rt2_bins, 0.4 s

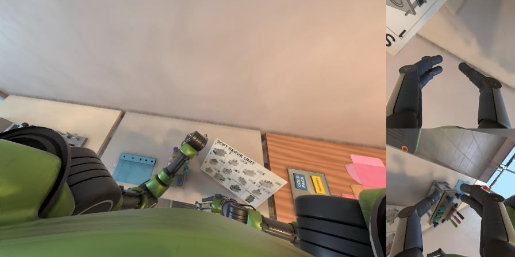R 112 -30 194, -5 74 -67, -52 56 65, 37, tips 0 -28 146, 12 26 147, -12 26 146. L 470 20 227, 55 -35 -76, -7 89 -46, 30, tips 0 24 145, 12 -23 147, -12 -23 147. Base. Camera 98 10 975, 50 8 -86, 16 -99 0

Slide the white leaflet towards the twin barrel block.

0 128 128 128 128 128 128 181 128 128 128 128 128 128 128 128 128 128 105 156 142 132 21 194 128 128 128 128 128 128 128 128 128 128 128 128
